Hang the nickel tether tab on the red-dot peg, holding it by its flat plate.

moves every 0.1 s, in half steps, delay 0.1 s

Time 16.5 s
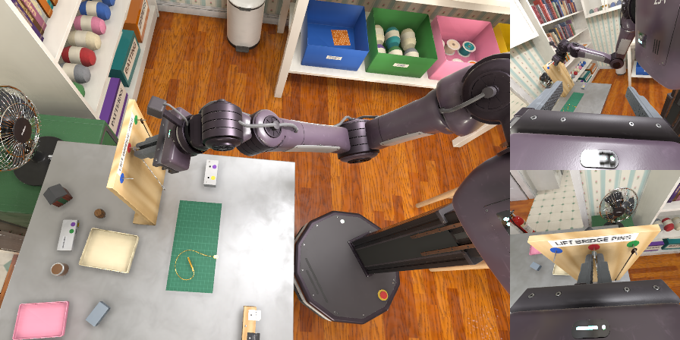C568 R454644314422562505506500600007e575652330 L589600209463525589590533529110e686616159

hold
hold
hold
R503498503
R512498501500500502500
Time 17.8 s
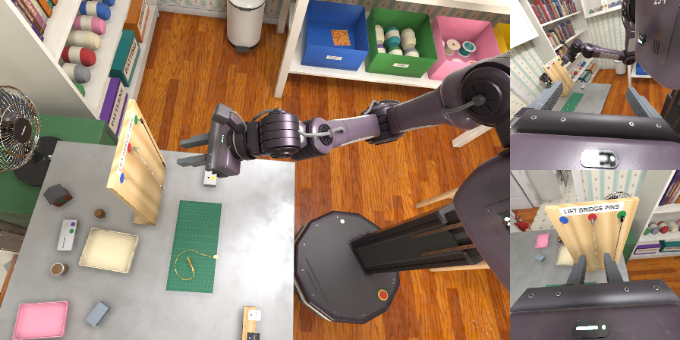C568 R477642313416554505506500600030e595654345 L590600210463524589590533529110e686616159

Re499498506
hold
hold
hold
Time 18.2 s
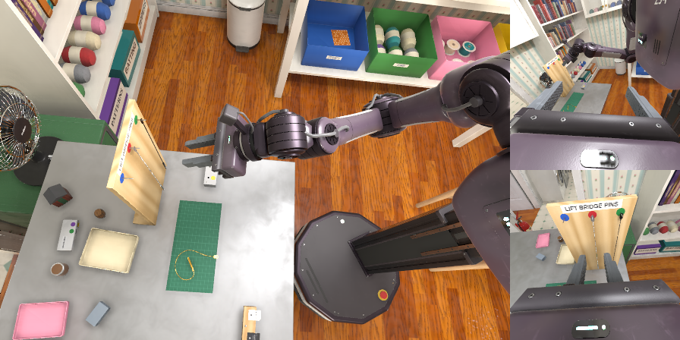C568 R478642313416554505506500600030e596653348 L589600209463525589590533529110e686616159

hold
hold
hold
hold
R503498503
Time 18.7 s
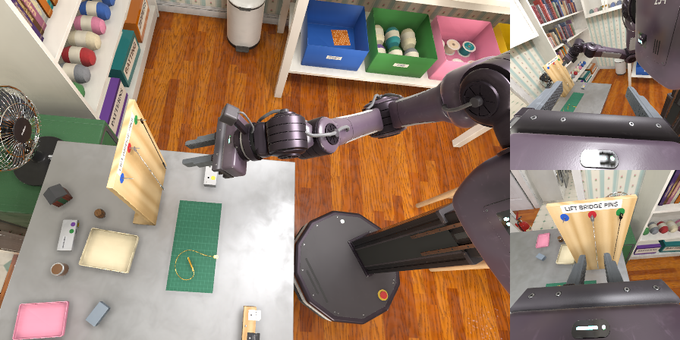C568 R478642313416553505506500600030e596653348 L589600209463525589590533529110e686616159

hold
hold
hold
hold
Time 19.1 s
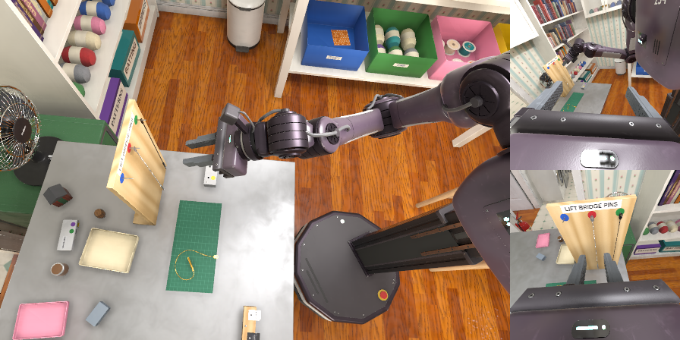C568 R479642313416553505506500600030e596653348 L590600209463525589590533529110e686616159

hold
hold
hold
hold
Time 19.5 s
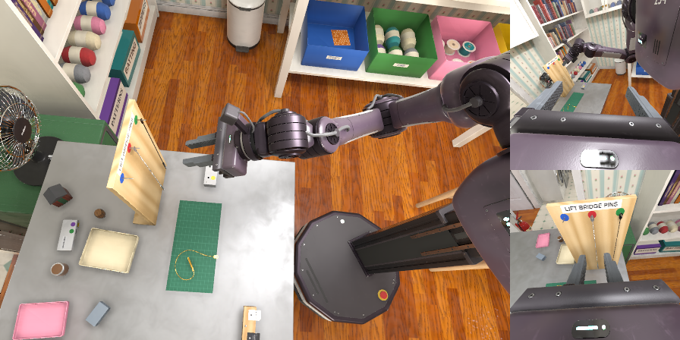C568 R479642313416553505506500600030e596653348 L589600209463525589590533529110e686616159

hold
hold
hold
hold
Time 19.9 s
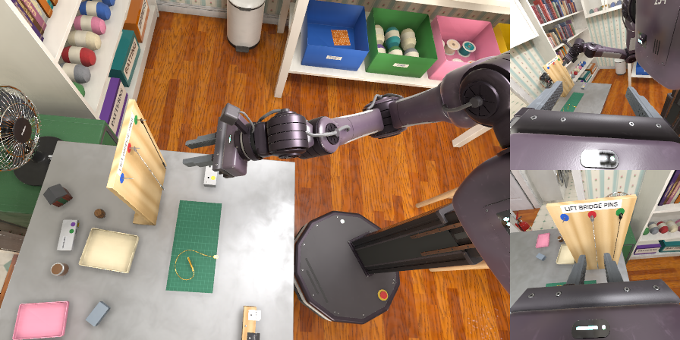C568 R479642313416553505506500600030e596653348 L589600209463525589590533529110e686616159

done
